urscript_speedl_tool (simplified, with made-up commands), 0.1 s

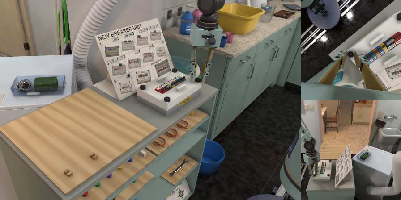R 258 583 1101, 0 100 0, -100 0 -5, 33. Base. Camera 1511, 3 55 83, 100 -6 0

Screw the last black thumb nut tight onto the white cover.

speedl(in_tool([0.000, 0.000, 0.000, -0.08, 0.01, -1.40]), a=5)
rq_move(207)
set_base([0.000, 0.000, 0.00])
